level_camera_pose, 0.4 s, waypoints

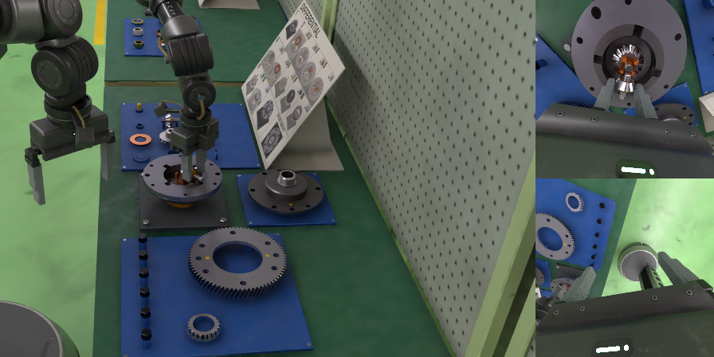R -254 676 967, 0 100 0, -75 0 -66, 110. L -88 893 1361, 0 100 0, 58 0 82, 35. Base. Camera 987, 5 55 83, 100 -9 0
R436669492500600500425500434110 L478723590500600500558500582035 B500500500

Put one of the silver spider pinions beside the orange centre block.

L478725590500600500559500581031
